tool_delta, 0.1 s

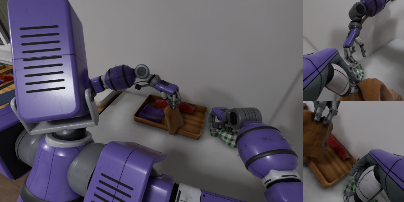R 262 526 491, 0 99 17, -1 -17 99, 40, tips 15 19 124, 24 74 125, 6 75 125, -10 40 66. L 95 487 587, 34 93 -16, -85 37 38, 0, tips 11 -37 125, 25 -45 124, 4 -50 126, -10 -44 55. Base. Camera 1468, -2 61 79, 100 3 0

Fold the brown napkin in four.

R501498498500500500501t500500500m500501500r500500499 L503499499500500500500t507475490i495508496m501511493r500500500 B516500499
